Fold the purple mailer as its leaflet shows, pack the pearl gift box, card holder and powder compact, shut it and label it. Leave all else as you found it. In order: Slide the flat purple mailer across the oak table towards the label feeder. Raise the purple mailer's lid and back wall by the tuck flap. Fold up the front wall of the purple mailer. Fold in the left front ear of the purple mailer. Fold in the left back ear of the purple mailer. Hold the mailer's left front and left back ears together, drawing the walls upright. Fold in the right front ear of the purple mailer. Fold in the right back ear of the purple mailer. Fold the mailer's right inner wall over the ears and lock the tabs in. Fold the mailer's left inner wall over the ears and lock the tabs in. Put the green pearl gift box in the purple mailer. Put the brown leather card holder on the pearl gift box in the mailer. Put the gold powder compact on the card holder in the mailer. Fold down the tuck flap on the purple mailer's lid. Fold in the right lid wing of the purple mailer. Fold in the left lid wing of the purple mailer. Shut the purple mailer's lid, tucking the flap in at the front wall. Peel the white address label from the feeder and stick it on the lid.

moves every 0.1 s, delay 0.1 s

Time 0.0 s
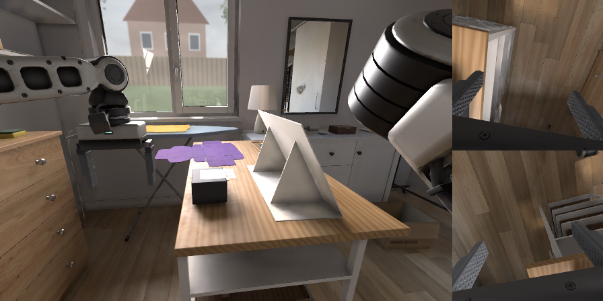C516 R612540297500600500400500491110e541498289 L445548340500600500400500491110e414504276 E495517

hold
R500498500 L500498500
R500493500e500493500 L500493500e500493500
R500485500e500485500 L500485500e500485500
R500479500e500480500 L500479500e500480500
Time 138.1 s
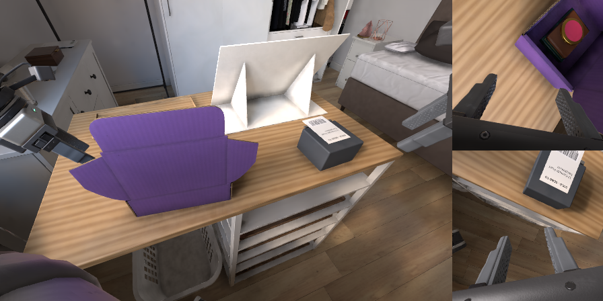C543 R579553311489593536554475581044e621510230 L429572317543588517569480430078e376539244 E522544

B497500575
R499500500 L500500499 B497500577
B497499578
L500500500 B497499576
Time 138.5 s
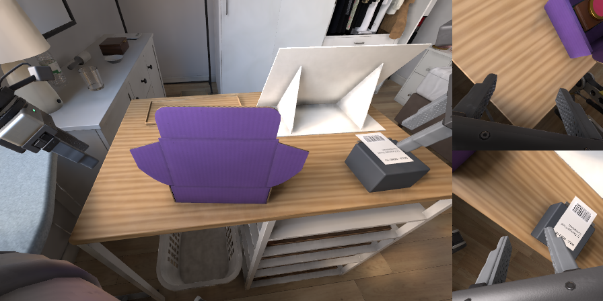C543 R579553312489593536554475581044e621510230 L429572317543588517568480430078e376539243 E522544

B498500572
B498500566
B498500560
B498500552
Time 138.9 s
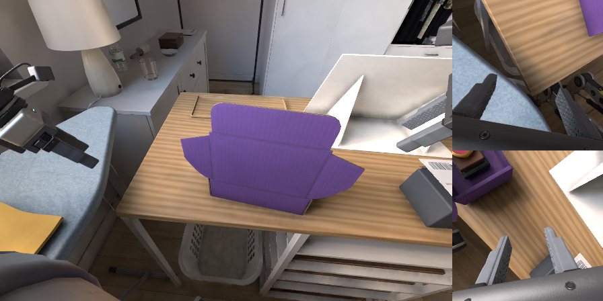C543 R579553312489593535554475581044e621510230 L429572317543588517568480430078e376539243 E522544

B499500542
R501500500 L501500501 B499500530
B499500519
R501500499
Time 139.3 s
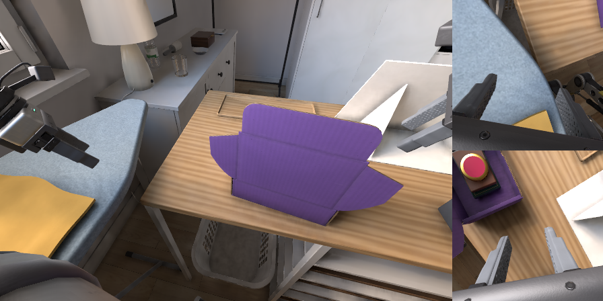C543 R579553311489593536554475581044e621510230 L429572317543588517568480430078e376539244 E522544

R501500499 L501500500500501500500
hold
L500500500500500500500
hold
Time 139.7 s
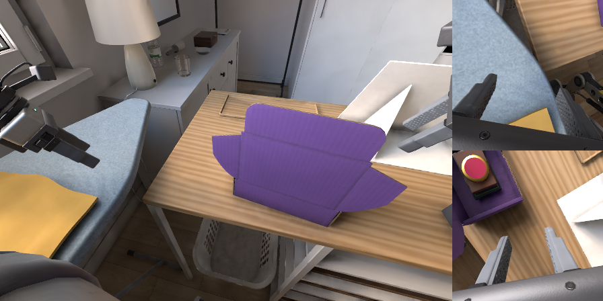C543 R580553311489593536554475581044e621511229 L429572317544588517568480429078e376539244 E522544

hold
hold
R485512514497497501520 L527490500505511488486
R470525528494495502500 L554480500511521475500
R464531534492494502500 L564476501513525471500e501514515
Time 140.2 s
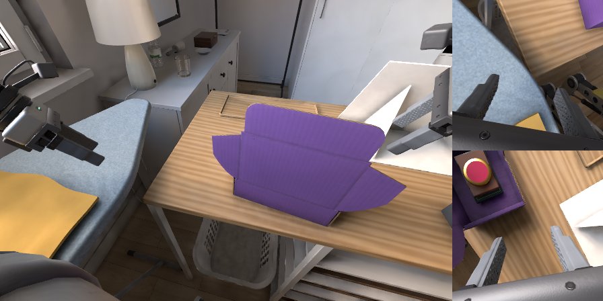C543 R573558317486594531551480584064e618511239 L440567317561578516552475418064e376541246 E522544

R465529533493494502500 L563474499513525470500e502513523
R465528533494494502500 L563472497513526470500e502504532
R464529533493494502500 L561473497513526470500e503498539
R465529533493494502500 L559473496513525470500e505488546
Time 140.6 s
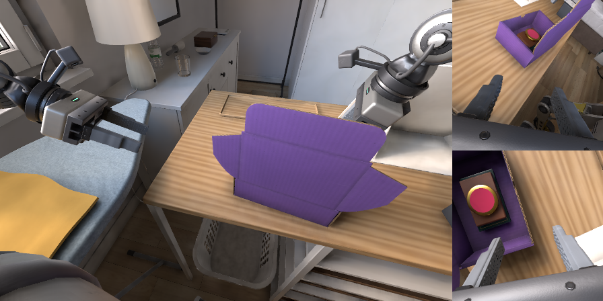C543 R558571332481596519543491590064e605516259 L468556316590543497506480402064e377543259 E522544

R468527531494494502500 L556473495513524471500e509474554
R480517519497496501500 L553475495512523472500
R492506507e491504507 L549477497511522474500e529458568
L536483498508515480500e527474551
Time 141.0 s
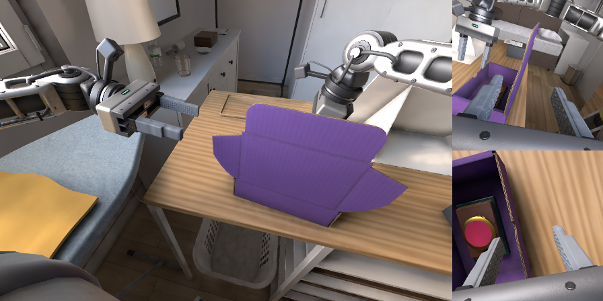C543 R549579340479597512538497592064e593521269 L490545314594507468467503405064e385528285 E522544

R501500500500500500500 L518493499e515492523
L503498500501501497500
hold
R500500500
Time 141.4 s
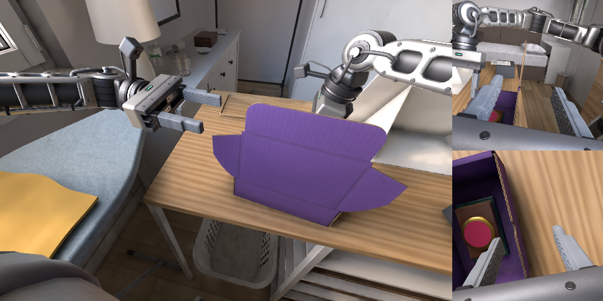C543 R549578340479597511538497592064e593521269 L495543314593500462462509408064e389526292 E522544

hold
R500506500 L503500500
R500528501 L514500498497499501500
R500549502500499500500 L525500496495498502500
R500550502 L529500494e511500515
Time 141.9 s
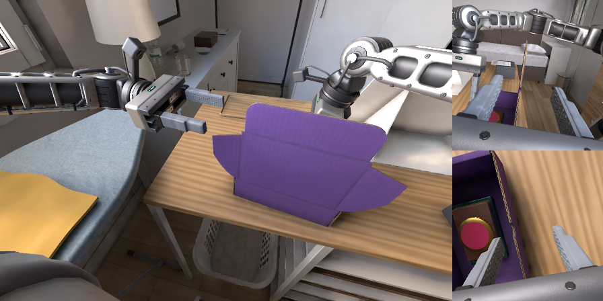C543 R549587340479597511538498592064e593527270 L499543314593500463463506407064e391525295 E522544

R499539501 L528500491e514499516
R500530500 L527500489
R500523500 L525500490
R500514500 L515500494
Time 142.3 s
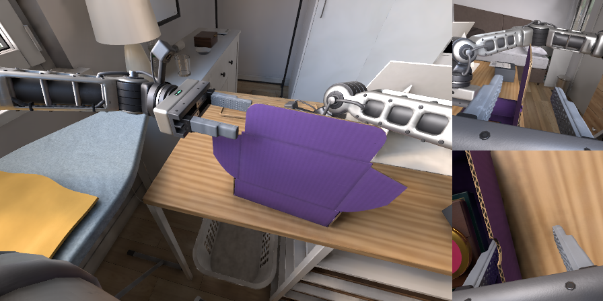C543 R549601341478597511537497593065e591534271 L511543310593500464464504407064e397524302 E522544

L505501500
hold
hold
hold
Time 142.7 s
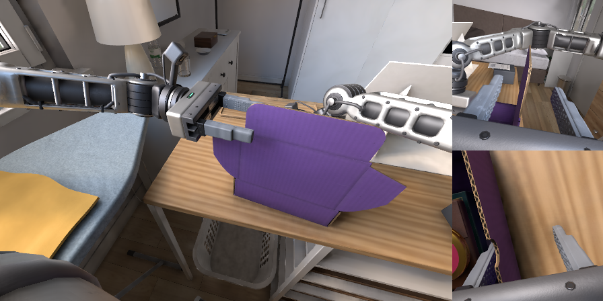C543 R549602341477597510537499593064e591534272 L514543309593500464464504407064e398524303 E522544

hold
L501500503
L501500504
hold
hold
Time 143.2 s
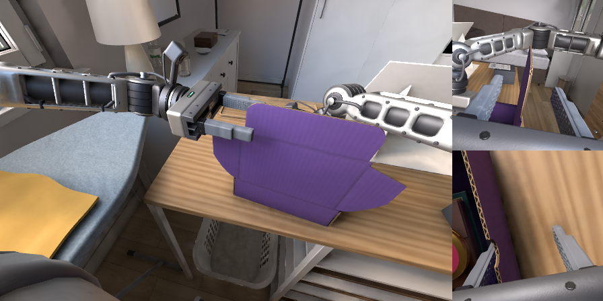C543 R549602341477597510537499593064e591534272 L514543309593500464464504407064e398524303 E522544

L500501501500500500460
L500501501500500500460
L501500502499500500460
L501500502499500500476
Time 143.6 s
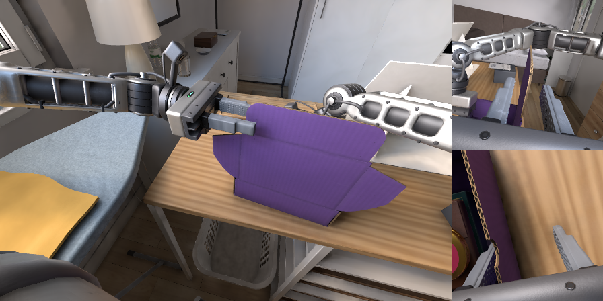C543 R549602341477597510537499593064e591534272 L514543309593500464464504407010e398524303 E522544

hold
hold
hold
L501501503497499502500
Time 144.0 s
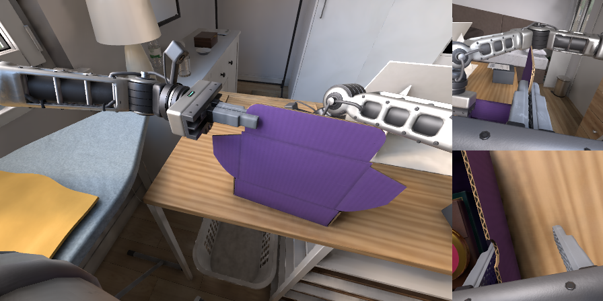C543 R549602341477597510537499593064e591534272 L514543309593500463463504407002e399524303 E522544

L502501506491499504500
L504502510479499508500
L505503513465499514500
L505505514456499518500
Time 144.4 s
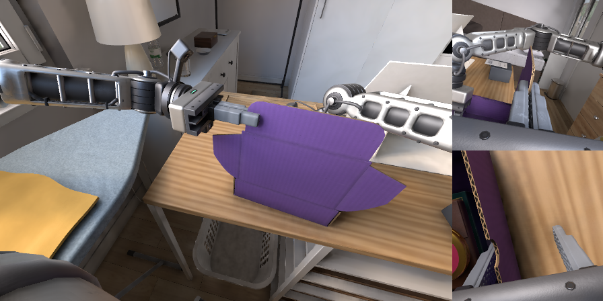C543 R549602341477597510537499593064e591534272 L514543311593500463463487408002e400523304 E522544

L505507513453499519500
L504509511452499519500
L503511509451499519500e504503504
L502512507451499519500e503504503
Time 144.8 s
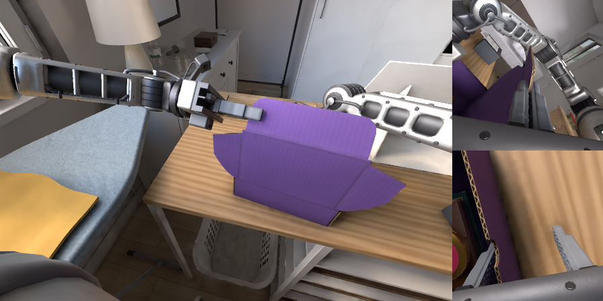C543 R549602341477597510537499593064e591534272 L516546316593500463478419446002e405521308 E522544

L501513505452499519500e503505503
L500513503452499519500e500506501
L500512500453499519500e499506500
L499511499455499518500e498506499
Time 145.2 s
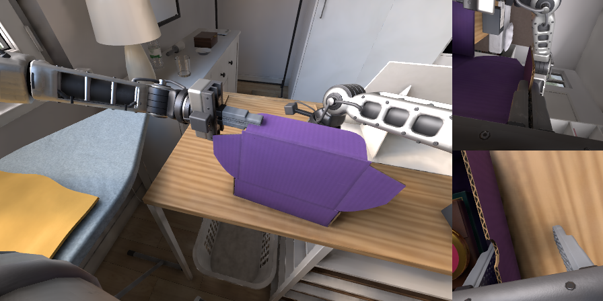C543 R549602341477597510537499593064e591534272 L517552317593500463505401513002e406524309 E522544

L498509498458499516500
L499506498470499512500
L499502500486499506500
L500498502508499497500e495506497
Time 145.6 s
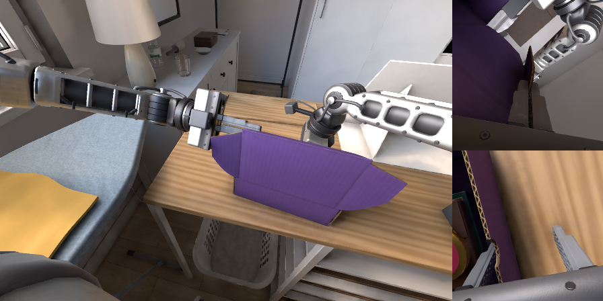C543 R549601341477597510537499593064e591534272 L516555316593500463523422558002e406524310 E522544

L501493505530499488500
L502489506543499483500
R500514500 L502487506547499480500
L501491504535499485500
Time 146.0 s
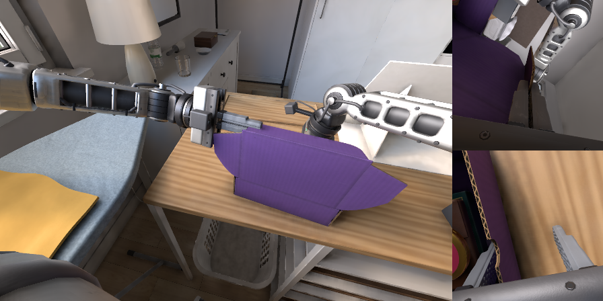C543 R549601341477597510537499593064e591534272 L517552317593500463507401516002e404528308 E522544

L500496502515499494500
hold
hold
L500500502499499500540
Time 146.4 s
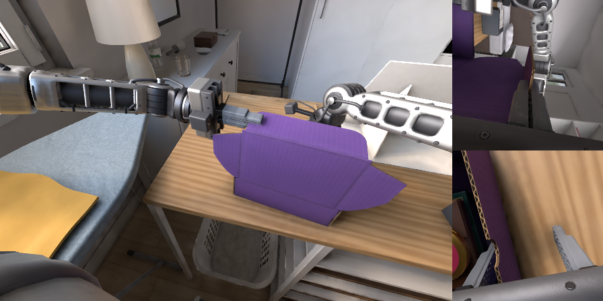C543 R549601341477597510537499593064e591534272 L517550317593500463497400493002e404529308 E522544

L500500502499499500540
L497500503502499500540
L485498506514499495526
L473495508526500490500e482499484
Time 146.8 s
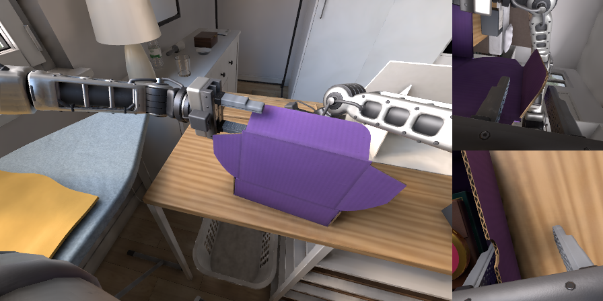C543 R549602341477597510537499593064e591534272 L516549318593500463497400492047e403529308 E522544

L469497504533502490500
L473499497535503491500
L477503489535505493500
L480505484535506496500
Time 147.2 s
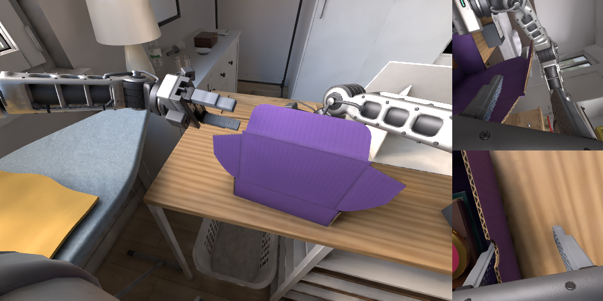C543 R549602341477597510537499593064e591534272 L503548318592505462481420443064e394529298 E522544

L481506482535506497500
L481507482535506497500
L482508482535506498500
L484510483534506498500
